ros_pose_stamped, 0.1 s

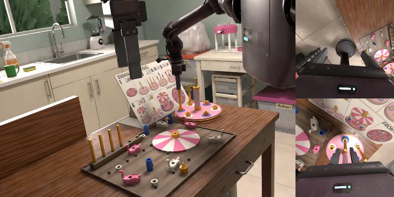R 236 -720 165, 0 0 -100, -17 -98 0, 32. L 444 159 478, 0 0 -100, 21 -98 0, 110. Base. Camera 423 702 586, -1 -95 -31, -99 6 -13
right_pose: {position: {x: 0.2365, y: -0.7204, z: 0.1649}, orientation: {x: 0.996, y: -0.087, z: -0.001, w: 0.002}}
right_gripper: {position: 0.0317}
left_pose: {position: {x: 0.4436, y: 0.1593, z: 0.4779}, orientation: {x: -0.994, y: -0.105, z: 0.001, w: 0.002}}
left_gripper: {position: 0.1100}
base: {forward: 0.0000, left: 0.0000, turn_left: 0.000}

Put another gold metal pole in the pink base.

right_pose: {position: {x: 0.2475, y: -0.7083, z: 0.1876}, orientation: {x: 0.996, y: -0.087, z: -0.002, w: 0.001}}
left_pose: {position: {x: 0.4441, y: 0.1591, z: 0.4779}, orientation: {x: -0.994, y: -0.105, z: 0.001, w: 0.002}}
base: {forward: 0.0001, left: 0.0000, turn_left: 0.000}
